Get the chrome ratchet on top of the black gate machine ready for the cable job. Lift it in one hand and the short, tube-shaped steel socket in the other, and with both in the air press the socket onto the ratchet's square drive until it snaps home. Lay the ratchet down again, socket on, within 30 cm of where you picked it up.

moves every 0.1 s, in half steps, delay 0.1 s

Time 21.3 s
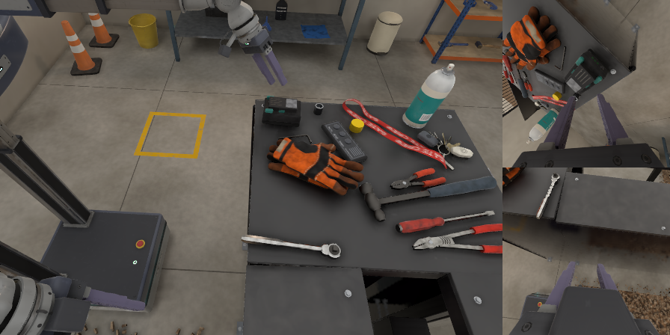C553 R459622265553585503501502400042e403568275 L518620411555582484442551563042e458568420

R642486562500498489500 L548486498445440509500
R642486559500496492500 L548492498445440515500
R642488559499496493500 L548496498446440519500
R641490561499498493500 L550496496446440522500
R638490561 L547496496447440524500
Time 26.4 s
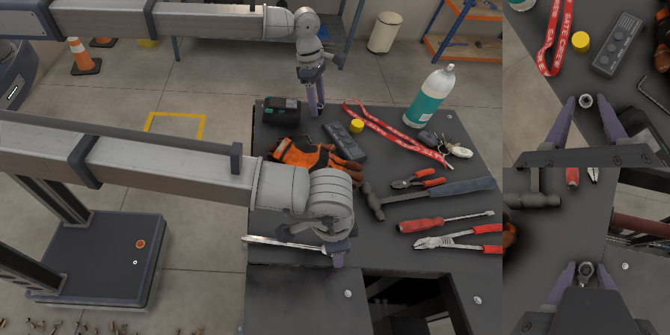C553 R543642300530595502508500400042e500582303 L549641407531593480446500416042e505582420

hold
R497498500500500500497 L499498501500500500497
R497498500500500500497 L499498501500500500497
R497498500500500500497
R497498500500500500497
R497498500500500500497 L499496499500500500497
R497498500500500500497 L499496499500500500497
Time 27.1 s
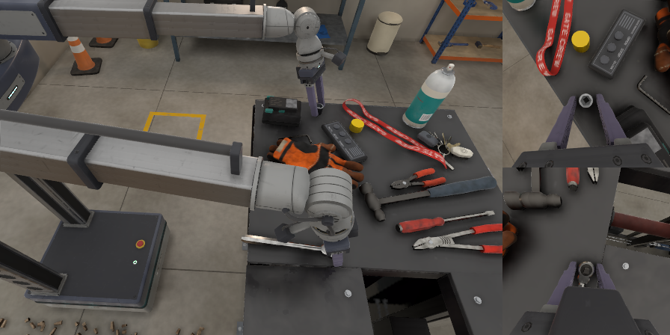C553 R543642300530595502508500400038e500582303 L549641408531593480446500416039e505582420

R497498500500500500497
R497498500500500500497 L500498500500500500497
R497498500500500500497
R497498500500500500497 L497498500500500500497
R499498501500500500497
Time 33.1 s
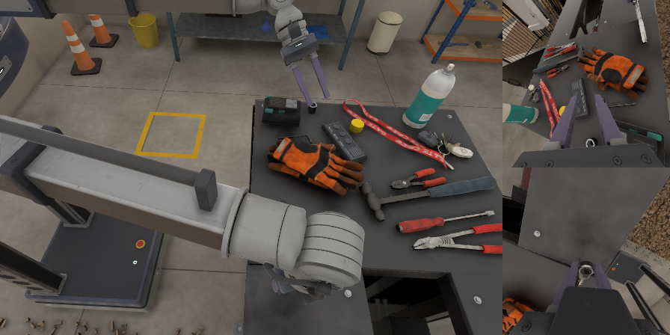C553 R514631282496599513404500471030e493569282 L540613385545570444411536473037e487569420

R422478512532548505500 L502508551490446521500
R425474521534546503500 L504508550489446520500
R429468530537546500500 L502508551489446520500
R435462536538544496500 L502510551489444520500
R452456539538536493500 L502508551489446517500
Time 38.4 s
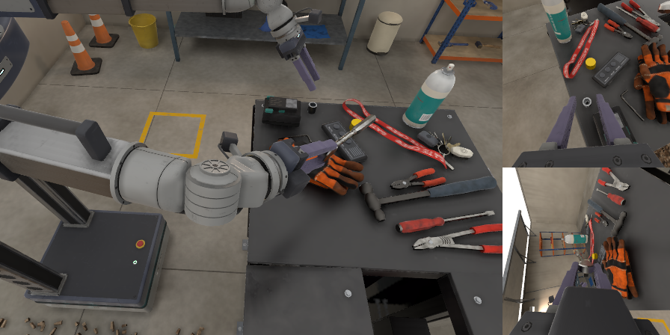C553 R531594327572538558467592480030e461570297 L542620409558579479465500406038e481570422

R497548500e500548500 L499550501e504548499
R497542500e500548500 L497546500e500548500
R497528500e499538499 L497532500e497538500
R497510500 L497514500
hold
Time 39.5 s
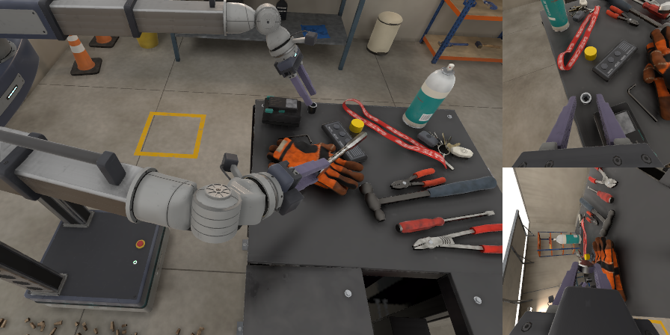C553 R531607327572539558467592480030e461582297 L542632409557579479465500406038e481582422

L503510500504500510500
L503518500506500514500
L500524500508500520500
L499528501510500524500
L497524500510500527500
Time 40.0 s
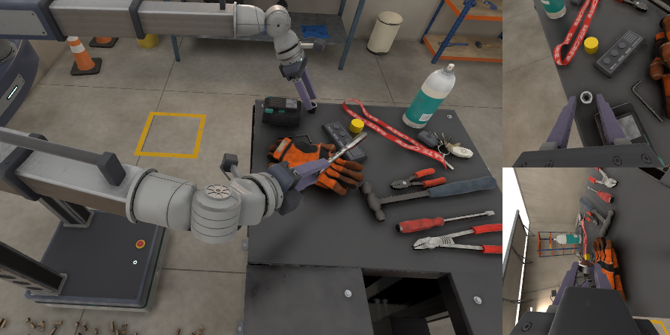C553 R531607327572538558467592480030e461582297 L543637409547586483465500406038e487582421

L497520500508500523500
L497510500507500516500
L497504500504500510500
hold
hold
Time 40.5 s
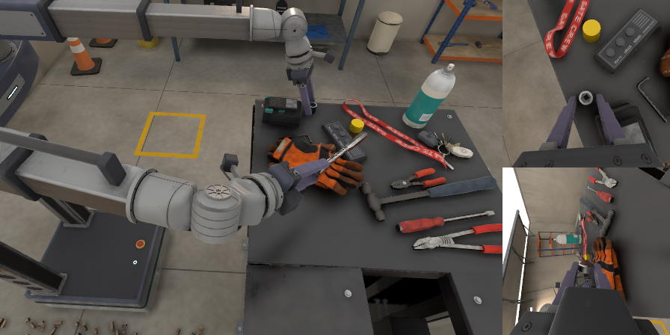C553 R531607327572538558467592480030e461582297 L544641409534593488465500406038e497582417

hold
L497496500500500500462
hold
hold
hold
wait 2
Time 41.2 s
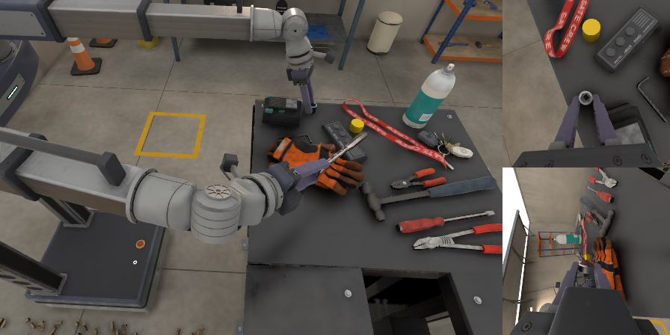C553 R531607327572538558467592480030e461582297 L543641409534593488465500406024e497582417

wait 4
R497488500 L497492503
R497474500e500482500 L497478503e501482501
R497458500e499466499 L497460500e500466500
R496444501e499456499 L497446500e497456500
R496440501e497452500 L497442500e496452501
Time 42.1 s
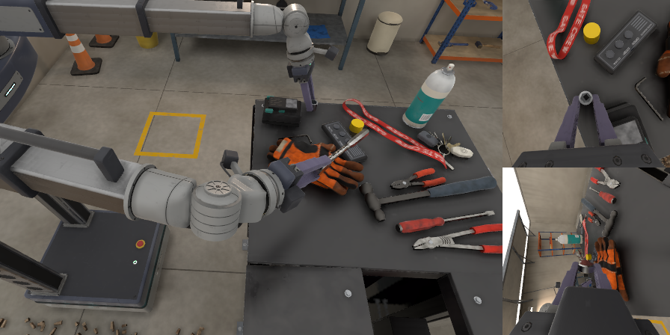C553 R531603327572538558467592480030e461579297 L544638410533593488465500406024e497579417

R496444501e499454499 L496448501e500454500
R497456500501500499500e500462500 L497458500e503462500
hold
hold
hold
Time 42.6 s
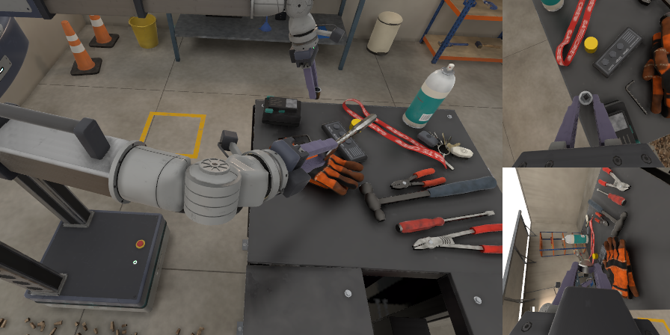C553 R531593327572538558467592480030e461569297 L543627409534593488465500406024e497569417

hold
hold
L494492494501508496500
L492490486501518493500
L489486472504534487500
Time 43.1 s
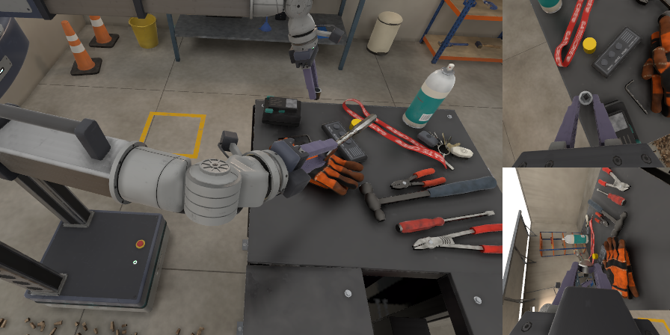C553 R531593327572538558467592480030e461569297 L543627409535593487462501408024e497569417

L486482460506546483500
L481478446509560475500
L477472433509572469500
L472466423510584462500
L471460416510590456500
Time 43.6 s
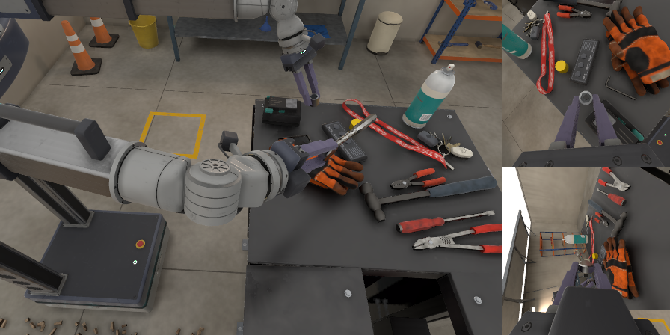C553 R531593327572538558467592480030e461569297 L540623395543586473424519438024e488569414

L470456415510590451500
R497492500500500497500 L470454415509588449500
L468450413509588446500
L467448415508584445500
L465446413503582443500
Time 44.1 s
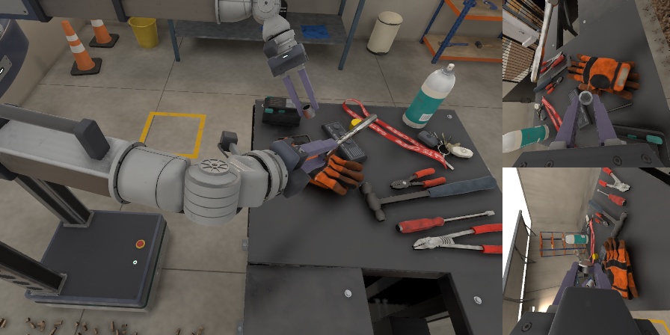C553 R531593327572538558467592480030e461569297 L532613373545569444420559508024e479569410

L465442413501580441500
L465440416498576438500
R499494501 L465442422496568439500
L467446429493560445500
L471452439492552452500
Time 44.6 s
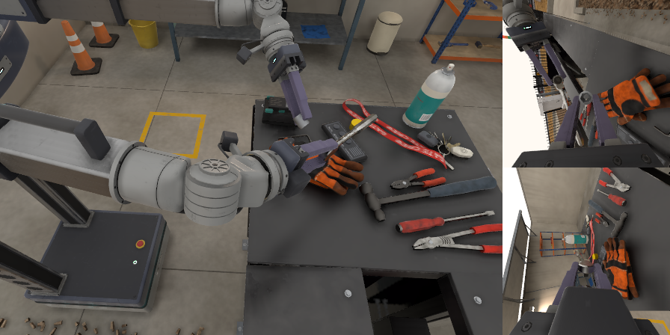C553 R531593327572538558467592480030e461569297 L524599351530548418479588543024e480569406

R497492500 L475458449490542459500
L479466459492532466500
L483472472493522476500
L489480483496514484500
L493488493497508491500
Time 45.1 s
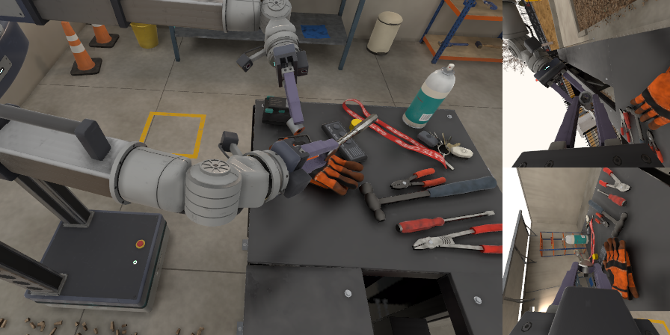C553 R531593327572538558468592480030e461569297 L519591340516535408519591538024e484569401

hold
L496496501500500500500
hold
hold
hold
hold
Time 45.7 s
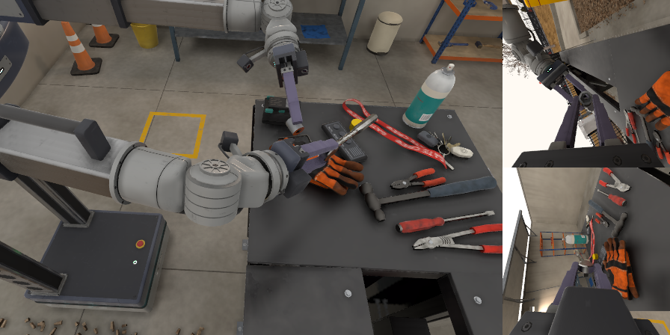C553 R531593327572538558468592480030e461569297 L519591340515534407521590537024e484569400

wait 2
R496492501501500496500 L501496496500498500500
R496490501500498494500 L507496487500496497500
R497488500500496494500 L513494482500494497500
R497488500500494494500 L517494478501494496500
R499488501500494494500 L517494478500492494500
R497488503500494494500 L516492479500492494500
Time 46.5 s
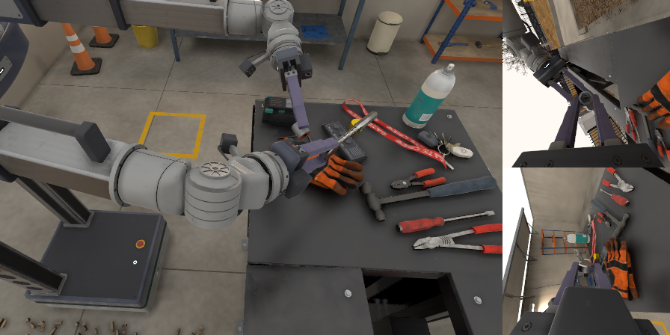C553 R531592327572537559471593478030e462569296 L522591336519534408522590538024e485569397

R497488503500494494500 L513492485499494496500
R497488503501496496500 L511492489500496497500
R499490501501496496500 L507494493500496497500
L504494493
R496492501
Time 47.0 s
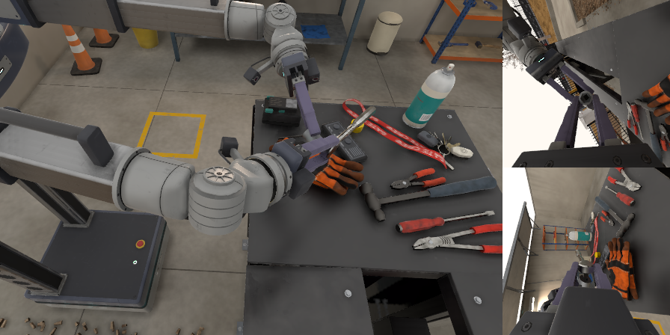C553 R531591327570535562474594476030e463569295 L526590332525533409523589539024e485569393

L500496497
L497498497
L496498496
R496492504504500499500 L492500494501500501500
R496492504506500500500 L490502493503500503500
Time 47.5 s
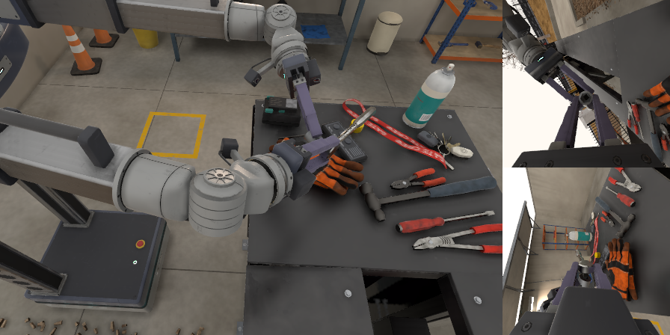C553 R532591327570535562475594476030e463569294 L526590331525533409523589539024e486569392

L490502490
R496494504503500500500 L492500491501502501500
R496494504506502503500 L496502496501500501500
R494496506508502506500 L500504500503498503500
R494498506508504506500 L500502500503496503500
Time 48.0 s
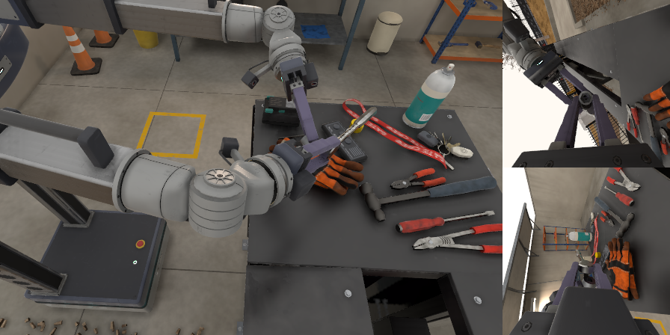C553 R532591326570535562473594479030e463569294 L525591330524535410522589540024e485569391

R493500504508508509500 L499498499501496501500
R491500503510510510500 L500498497501494501500
R491500503511510511500 L503498500501492501500
R493500504510508510500 L506498500501492501500
R493502504510508510500 L506498500501492499500
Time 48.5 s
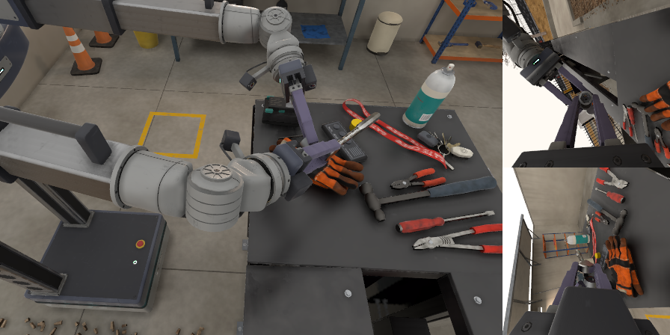C553 R532592326572537559463592488030e462569296 L525592330527537411518589542024e483569390

R491500506507504507500 L506496497501494499500
R490496504506502503500 L506496497500494500500
L506494497500496500500
L504494496
hold
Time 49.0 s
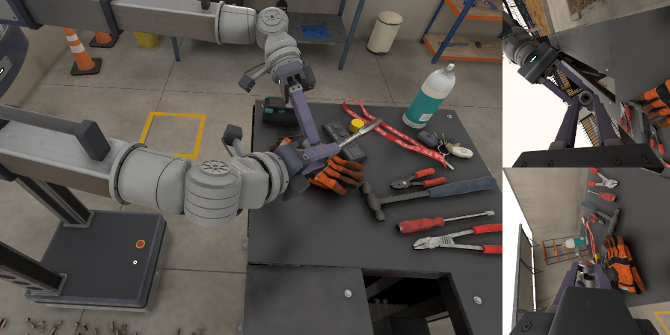C553 R532594326573539556457590494030e461569297 L526593330531537412516589544024e482569389

L504496496
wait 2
R490494507501498499500 L500496503500500500500
R490496507500500500500 L494496508500502500500
R491496506499498499500 L493494513499504501500
R494492503497496494500 L493490513497504500500
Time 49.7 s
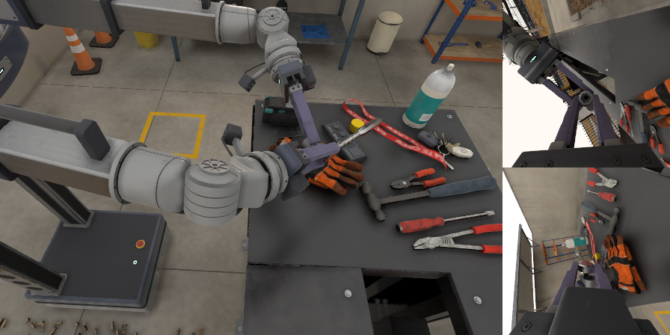C553 R531594326573539556457590494030e461569298 L526593330530537412517588544024e482569390

R497488500492492489500 L494488514497506497500
R500484500489488483500 L497486514496506496500
R500482503486484480500 L500484511496506496500
R500482503486484480500 L501484507496506496500
R499484501490488484500 L503488503497506494500
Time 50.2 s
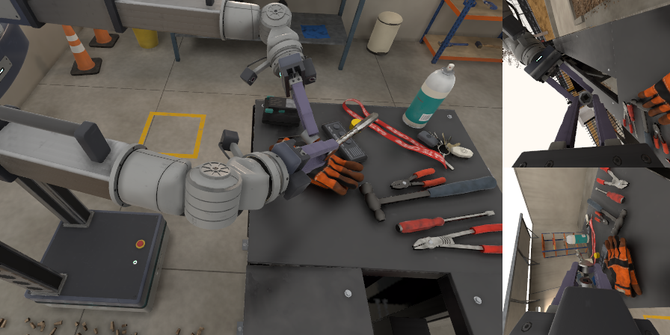C553 R531592327572537559467593483030e462569296 L525591333527534410520589540024e484569394

R499486501494492489500 L503490500
L501492499
R497490503500498497500 L500492497499498499500
R497490503501498496500 L503494494500498497500
R496490501 L503494494500498497500
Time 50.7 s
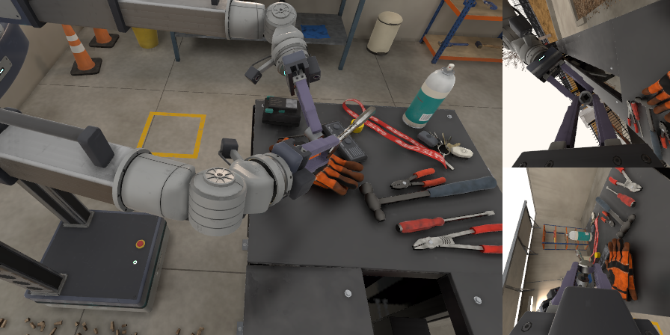C553 R532591327570535562476594476030e463569295 L527589333526532409524589538024e486569394

R496492501500498497500 L504494496
R496492501 L500496497500498500500
L497498497
R497492503503500500500 L494498497501500501500
R497492503504500501500 L492500494
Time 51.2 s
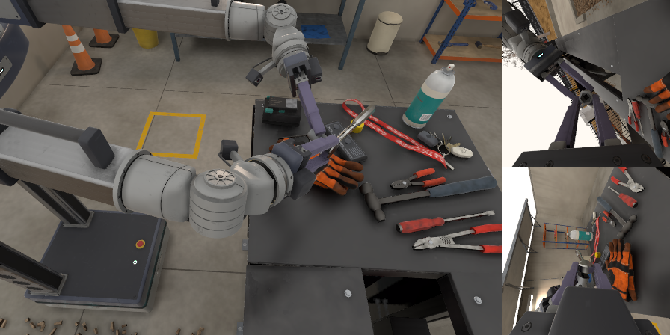C553 R532591327570534563477594475030e463569294 L528589332527532409524589538024e486569393

R497492503504500501500 L490502493503502503500
R496494501 L490502493
R497494503503502500500 L489500491
R497492503506504503500 L492502494504500501500
R497492506510504504500 L494504497504500504500
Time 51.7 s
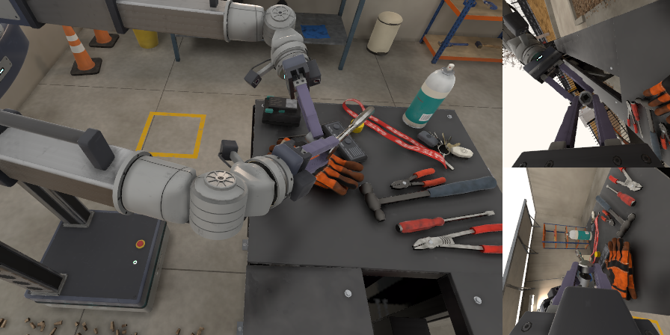C553 R531591326570535563475594476030e463569294 L527590331527533409523589539024e485569392

R499494507511506506500 L494504497503500503500
R499496504510508507500 L494504497503498503500
R499496504511510509500 L496502496503496503500
R496498504513512510500 L497502497504494501500
R496498504511512511500 L499504499504494501500
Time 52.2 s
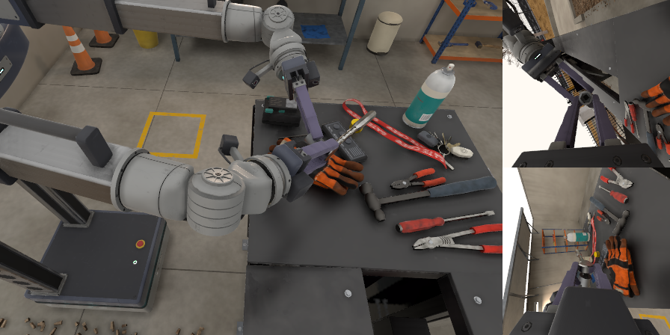C553 R531592326571537561467593483030e462569295 L527591331528534410520589540024e484569391

R497498503510510510500 L499502499504494501500
R499496504508506506500 L501500499503494500500
R497494503506504503500 L501498499
hold
L499496499
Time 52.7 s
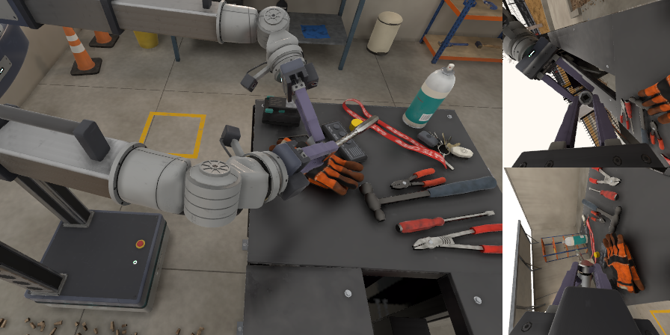C553 R531594327572539558458590492030e461569297 L528592330533536413517589543024e482569390

hold
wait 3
R496492507503498497500 L499496499500498500500
R493492513503496497500 L500496497
R491490517504496499500 L501496496
R489490520504494499500 L504496493
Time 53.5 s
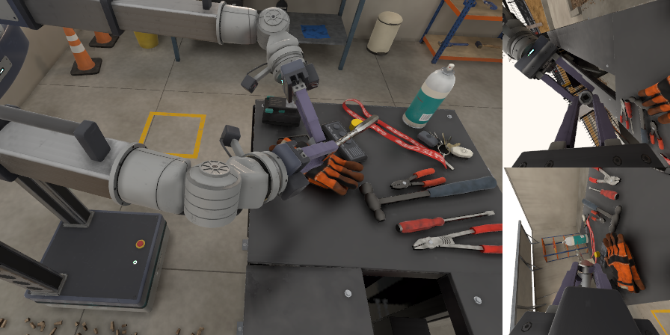C553 R531593327572538558458590492030e461569297 L528592330533536413517589543024e482569389

R486490523 L504496490
R486490523506494500500
R486490523 L504496487501498499500
hold
R487490521504494499500
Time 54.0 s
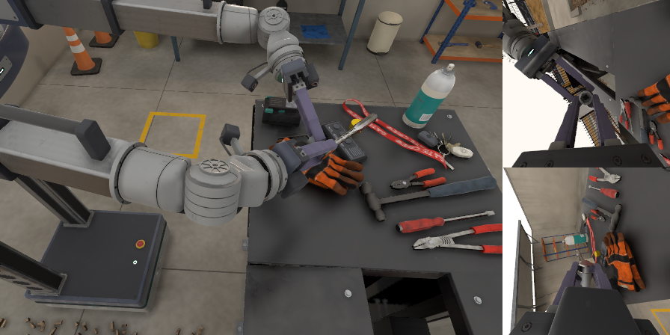C553 R531593328571538559458590492030e461569297 L528592331533536413517589543024e482569390

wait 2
R491490511504496499500 L504496487
R494490503503498497500 L503496492
R497492497501500499500 L501496493501500501500
R499492496 L500496497
R500492494 L499498501
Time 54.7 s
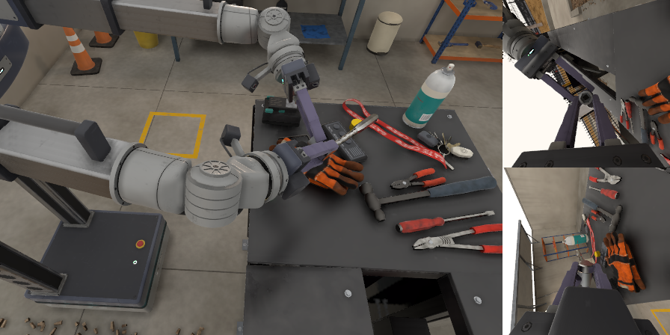C553 R531593327571538559458590492030e462569297 L528592330533536413517589543024e483569389

R499492493500502497500
R499492493 L496498504
hold
hold
L496498507500500500514
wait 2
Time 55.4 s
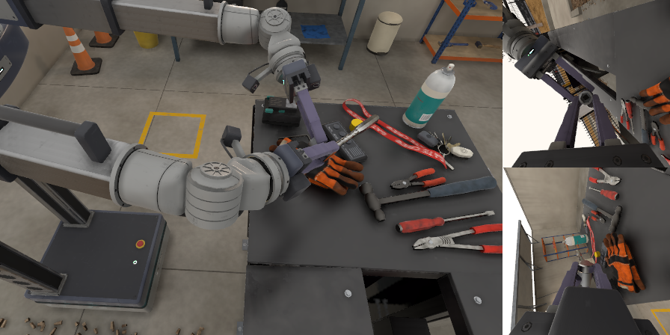C553 R531593326571538559458590492030e462569296 L529592329533536413517589543024e483569389

hold
hold
hold
R496494504
R496494507 L494496503
R494496508 L491496508499502501500
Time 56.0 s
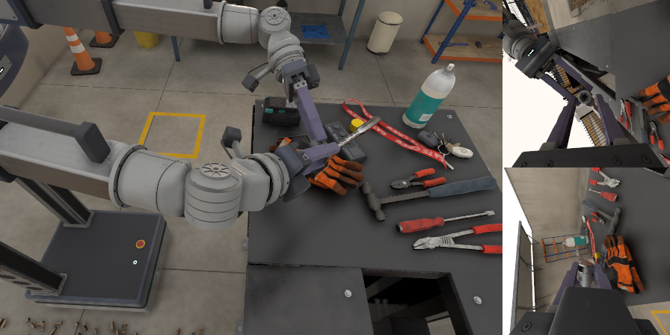C553 R531593326572538558458590492030e462569296 L528592330533536413517589543038e483569389

R494496503503502500500 L486496514500504503500
R494500500501506501500 L481496521500506503500
R496500499500508503500 L476494529499508504500
R492500497500510500500 L476494544
R483496491500510500500 L481496558
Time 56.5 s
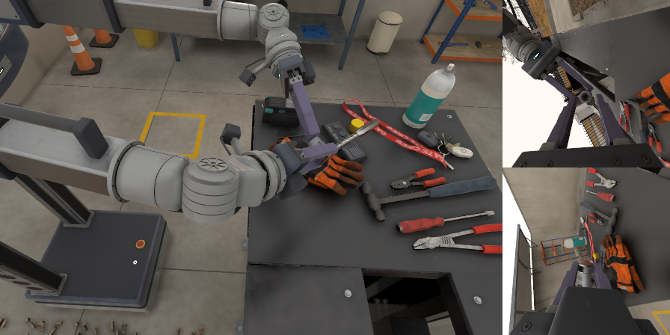C553 R531594326573540555456590493030e460569298 L525592334529536411516589542038e482569394

R469496480500516500500 L492496572500498500500
R455498468500524500500 L504496583500494500500
R445508459497530506500 L516496582500490500500
R441522454494534511500 L526496570500488500500
R448538453491536520500 L533496557500488500500
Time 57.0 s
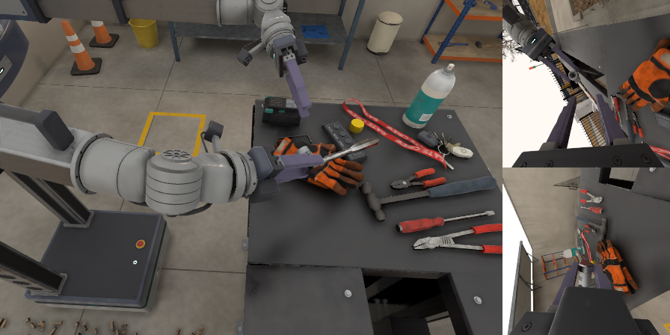C553 R523596320580543541453588500030e448569301 L525592352531536412514590542038e480569409

R457552456491538528500 L535498553500490500500
R473558464500536534500 L528498543501492499500
R490558476511534540500 L520498531501494499500
R504548487529534538500 L510496518500496500500
R507532496546538533500
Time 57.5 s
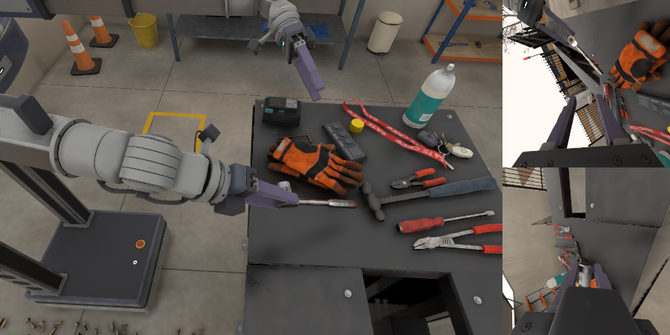C553 R514610310574565514433572516030e443569306 L533592364538536415511590543038e483569418

R506514500561542527500
R503498503568546520500
R500492503568548520500
R501490504565548520500
R503488503555542519500
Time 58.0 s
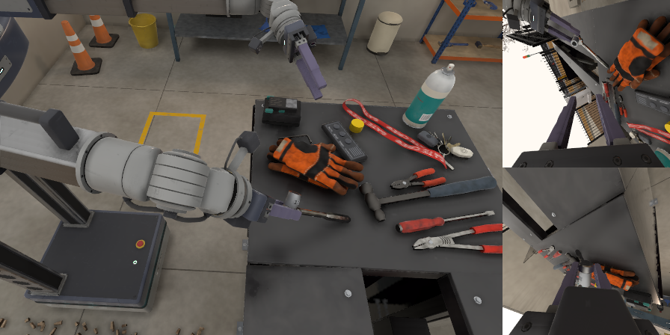C553 R516615310564573526436532570030e452569300 L533592365539536415511590543038e484569419

R503490503542532515500
R497498500523518512500
R487512496506508514500
R477530491491502523500
R472546488483500531500
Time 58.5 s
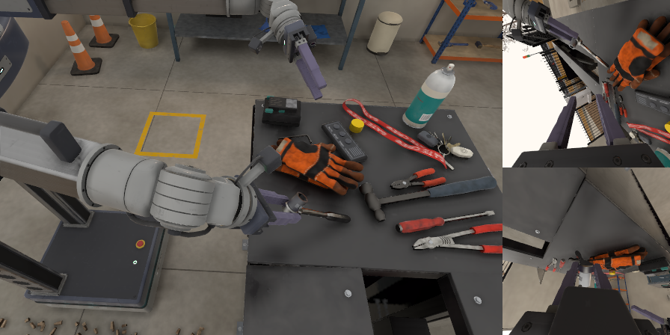C553 R516614309561572532453500588030e454569296 L533592365539536415511590543038e484569419

R473548487481500535500
R479542490481500535490
R485532493484500530490
R490520496490500521490
R493510499493500513500
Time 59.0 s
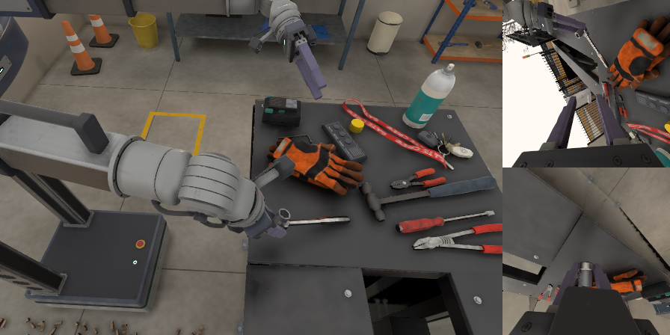C553 R511625307540589521454500589030e461569300 L533591365539536415511590543038e484569418

hold
hold
hold
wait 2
R500502500 L499502501
R500516500e506518500 L499516501e500518500
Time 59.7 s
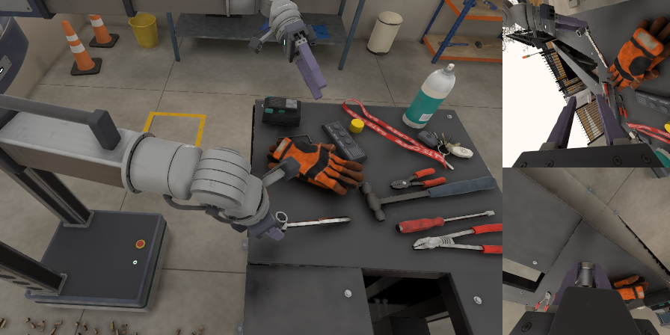C553 R510626306535592518454500589030e464569301 L533591365539536415511590543038e484569418

R497534500e506534500 L499534501e500534500
R497548500e506546503 L497548500e501546499
R497556500500500503500e510548504 L497552500e500548497
R499554501e510548504 L497550500e501548499
R499542501e501546501 L499540501e500546500
